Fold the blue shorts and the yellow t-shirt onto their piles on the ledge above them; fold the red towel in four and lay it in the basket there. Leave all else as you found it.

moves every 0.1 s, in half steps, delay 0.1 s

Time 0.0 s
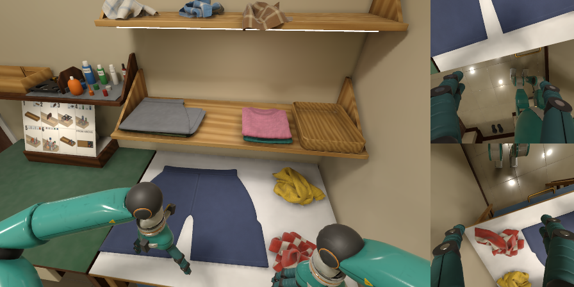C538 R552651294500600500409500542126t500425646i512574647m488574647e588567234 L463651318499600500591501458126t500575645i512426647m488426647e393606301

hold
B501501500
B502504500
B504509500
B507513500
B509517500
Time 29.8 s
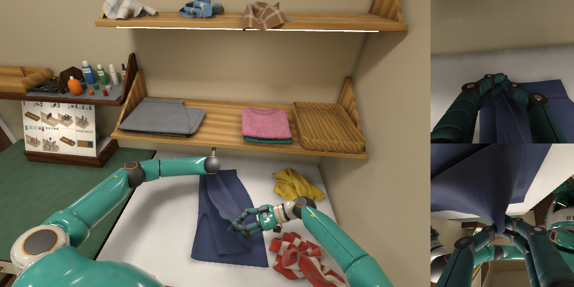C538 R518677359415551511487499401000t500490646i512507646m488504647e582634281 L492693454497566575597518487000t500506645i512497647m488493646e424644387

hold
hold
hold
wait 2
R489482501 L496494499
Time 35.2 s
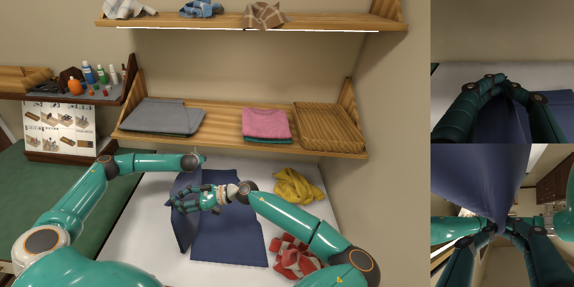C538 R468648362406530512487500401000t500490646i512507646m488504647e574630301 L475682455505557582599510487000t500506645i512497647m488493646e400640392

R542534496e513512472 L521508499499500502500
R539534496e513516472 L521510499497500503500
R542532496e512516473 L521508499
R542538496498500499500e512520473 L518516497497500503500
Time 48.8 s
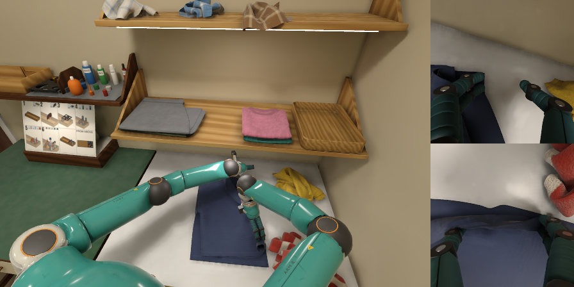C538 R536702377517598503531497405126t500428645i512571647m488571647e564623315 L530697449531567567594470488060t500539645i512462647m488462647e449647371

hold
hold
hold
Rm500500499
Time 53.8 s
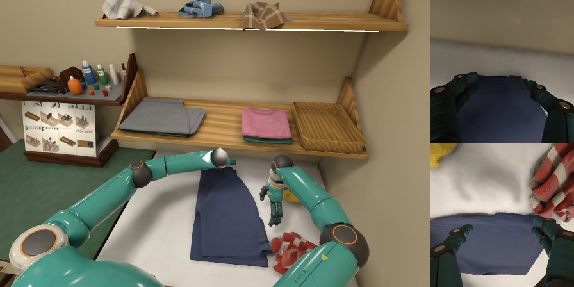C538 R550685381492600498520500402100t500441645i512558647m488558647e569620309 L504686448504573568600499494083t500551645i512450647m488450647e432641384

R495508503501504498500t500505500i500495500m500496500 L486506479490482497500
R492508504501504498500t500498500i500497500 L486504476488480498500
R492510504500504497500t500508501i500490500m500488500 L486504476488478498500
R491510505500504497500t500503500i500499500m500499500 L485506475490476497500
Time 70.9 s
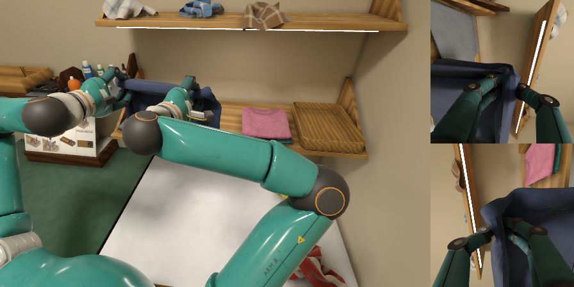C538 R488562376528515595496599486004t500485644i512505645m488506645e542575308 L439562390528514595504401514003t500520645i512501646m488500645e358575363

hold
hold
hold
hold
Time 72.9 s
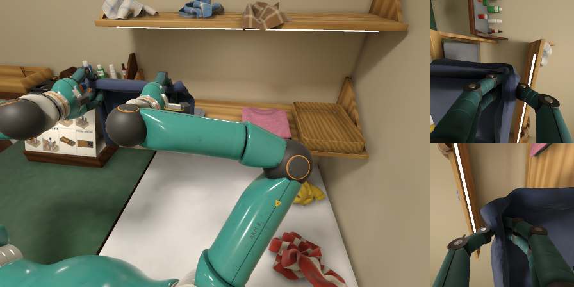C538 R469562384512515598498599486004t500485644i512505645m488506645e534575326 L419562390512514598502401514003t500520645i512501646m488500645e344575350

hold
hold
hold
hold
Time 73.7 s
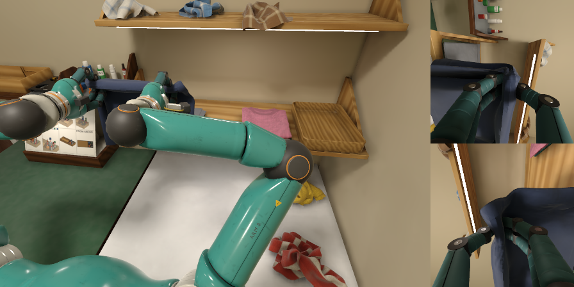C538 R469562384512515598498599486004t500485644i512505645m488506645e534575326 L419563390512514598502401514003t500520645i512501646m488500645e344575350

hold
hold
hold
hold
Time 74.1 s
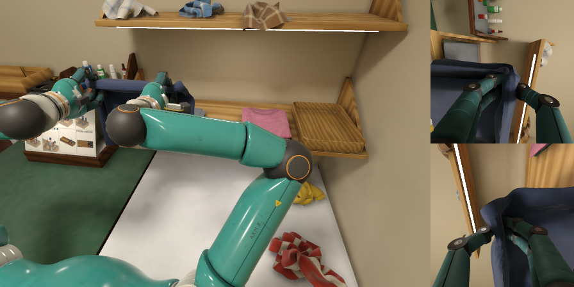C538 R469562384512515598498599486004t500485644i512505645m488506645e534575326 L419563390512514598502401514003t500520645i512501646m488500645e344575350

hold
hold
hold
hold
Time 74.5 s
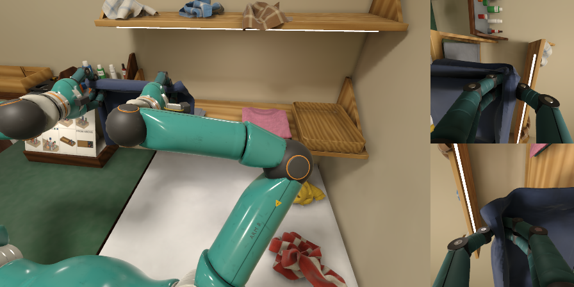C538 R469562384512515598498599486004t500485644i512505645m488506645e534575326 L419563390512514598502401514003t500520645i512501646m488500645e344575350

hold
hold
hold
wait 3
R494494513 L493494515
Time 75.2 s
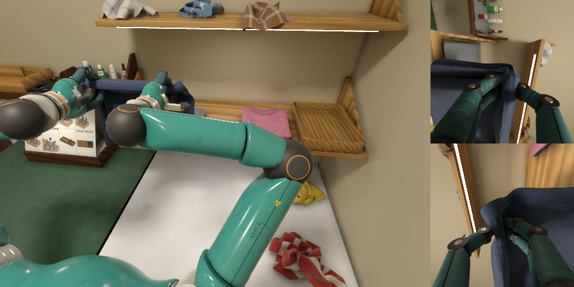C538 R469562384512515598498599486004t500485644i512505645m488506645e534575326 L419563390512514598502401514003t500520645i512501646m488500645e344575350

R487490528503500500500 L486488530503500500500
R481488539 L480486540503502500500
R480486543503502500500 L479484545503502500500
R482486544504502498500 L481482549504502498500
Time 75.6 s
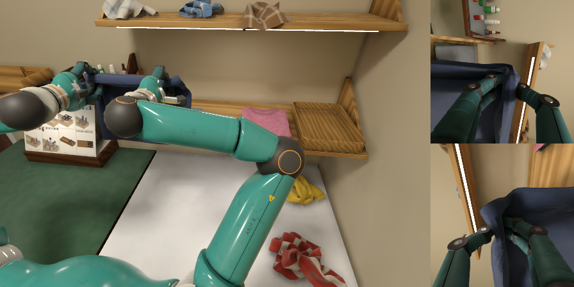C538 R466560390512514598498599486004t500485644i512505645m488506645e531575328 L416560396512513598502401513003t500520645i512501646m488500645e341578350

R485486547 L484486551
R494490552504500498500 L491490555504500498500
R500496557506502499500 L499494558
R505500561e493510515 L503498562503500500500e504510511
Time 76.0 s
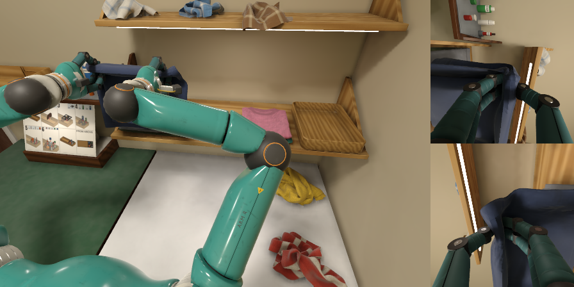C538 R464558401513511599499599489004t500485644i512505645m488506645e526575333 L413557408513511599501401511003t500520645i512501646m488500645e339581352

R508500563e494510513 L507498565e507508511
R509498564e496514517 L508498566503500500500
R510500567503498500500e494516521 L508500569503500500500
R509502572e491516521 L507500573
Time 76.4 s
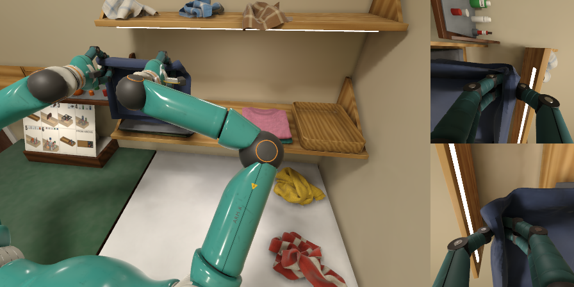C538 R465557415513510599499599490004t500485644i512505645m488506645e524577337 L414557423513510599502401510003t500520645i512501646m488500645e341583355

R510502573503500500500e487516523 L507500573504500498500
R510500573e484514523 L510500573
R509502574503500500500e481516523 L509498574
R512502574e478516524 L509498574503500500500
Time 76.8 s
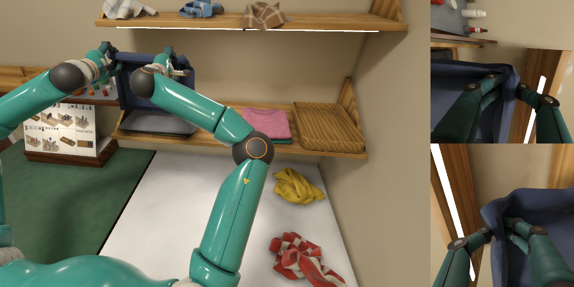C538 R466558432513509599499600491004t500485644i512505645m488506645e521581342 L416558439513509599501400509003t500520645i512501646m488500645e345586359

R512502574503500500500e475516524 L510500573
R510500573e471514523 L510500573503500500500
R512502574503500500500 L510500570
R511502571 L510498567504500498500
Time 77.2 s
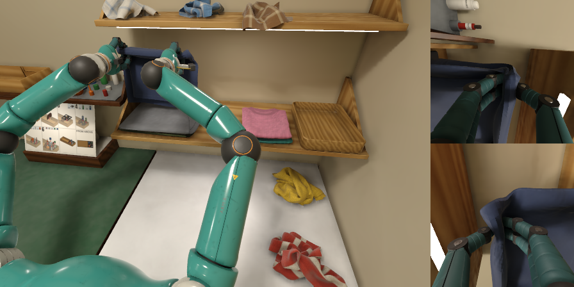C538 R468558448513508599499600492004t500485644i512505645m488506645e514584347 L418558456513508599501400508003t500520645i512501646m488500645e353588364

R512500567503500500500 L511498566
R512502564 L511500563
R511502563503500500500 L509498559503500500500
R509502559 L507498555
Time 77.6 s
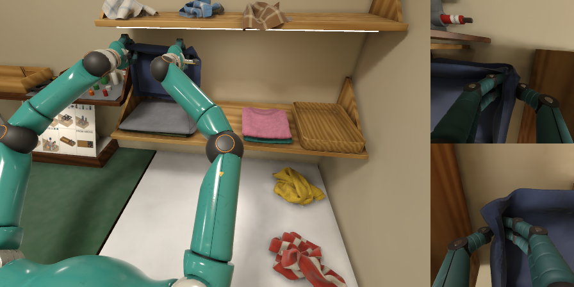C538 R470558463514507599499600493004t500485644i512505645m488506645e505587352 L420558470513507599501400507003t500520645i512501646m488500645e363590368

R508502553 L508498550
R508502548 L507498545
R508502540503500500500 L508496538504500498500
R507500523 L505496522
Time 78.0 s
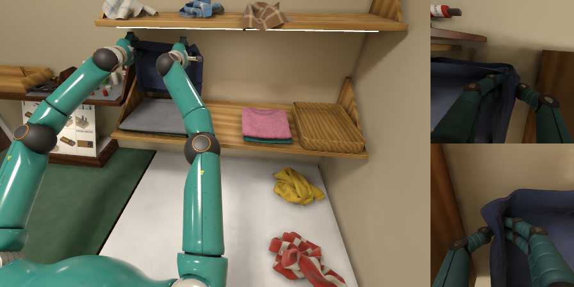C538 R471559474513506599499600494004t500485644i512505645m488506645e491590356 L421559481513507599501400506003t500520645i512501646m488500645e375591369

R504498508
hold
hold
hold
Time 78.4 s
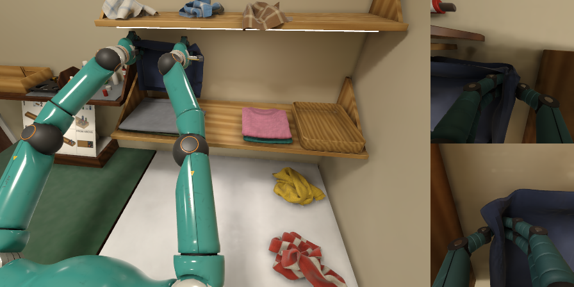C538 R472559476513505599499600495004t500485644i512505645m488506645e484592356 L421559483513505599501400505003t500520645i512501646m488500645e380591370

hold
hold
hold
R498508496 L498508496
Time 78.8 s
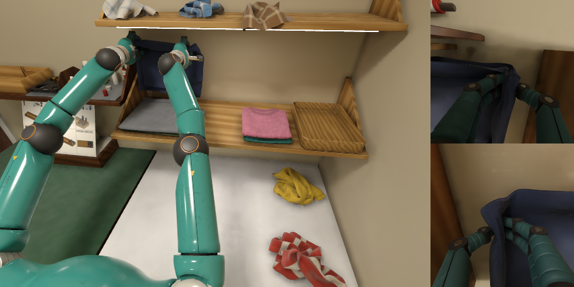C538 R472559476513505599499600495004t500485644i512505645m488506645e484592356 L421559483513505599501400505003t500520645i512501646m488500645e380591370

R499518492 L498518490
R500524487 L497526487
R498524480 L497528485
R496524476 L496526479498500499500
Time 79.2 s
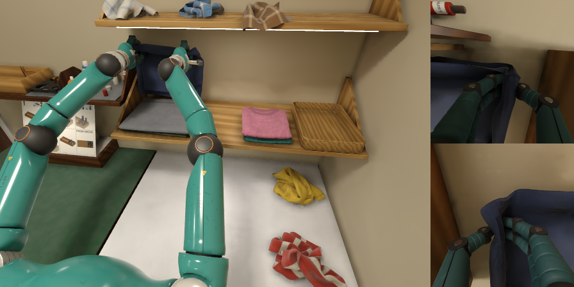C538 R472563474514505599499600495004t500485644i512505645m488506645e493592356 L421563481513505599501400505003t500520645i512501646m488500645e374593371

R496524473 L495524475497500500500
R495520468497500500500 L494522469497500500500
R496516463 L494520464497500500500
R496516461496500502500e540490486 L493518461496500499500e459496490
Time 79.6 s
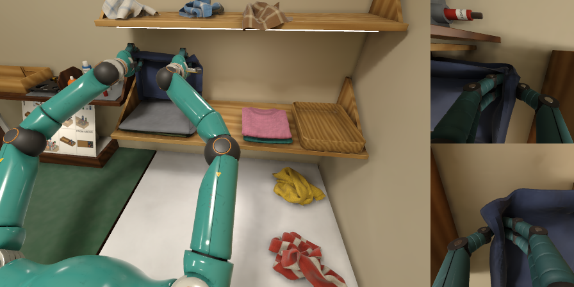C538 R471568468514506599499600494004t500485644i512505645m488506645e504593356 L420568475513506599501400506003t500520645i512501646m488500645e365595371

R494518459494500501500 L493518461494500501500
R496518461494500501500 L494518464494500501500
R495520465493500502500 L494522467492500501500
R495520468493500502500 L495522468492500501500
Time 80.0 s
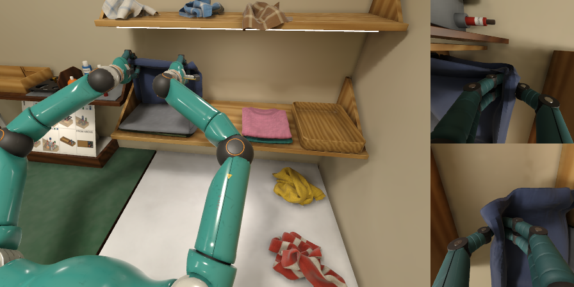C538 R470572459514510599499599490004t500485644i512505645m488506645e512591353 L419572466513510599501401510003t500520645i512501646m488500645e357594369

R495518468494500501500 L494520469494500501500
R496518471493500499500 L494520472494500501500
R497518475494500501500 L495518475494500501500
R498516477496500502500 L495516478494500501500
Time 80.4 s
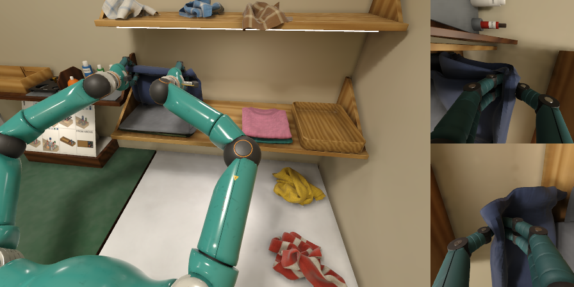C538 R469577453513515598498599485004t500485644i512505645m488506645e516591351 L418577459513515598502401515003t500520645i512501646m488500645e352595368

R498514483496500502500 L497514482
R499508489497500500500 L498508490497500500500
hold
R500500500
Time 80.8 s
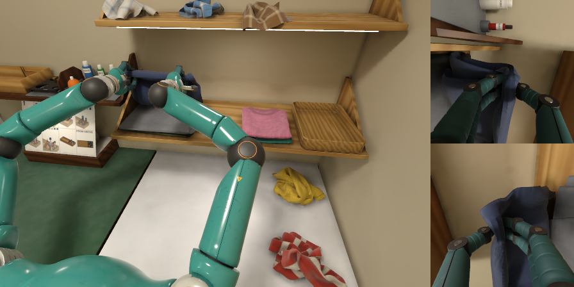C538 R468579449513517598498598483004t500485644i512505645m488506645e518591350 L418579456513518598502402518003t500520645i512501646m488500645e349595367

hold
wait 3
R499506492497500500500 L499504492497500500500
R498512483494500501500 L497512485
R498516480494500501500 L496516479494500501500
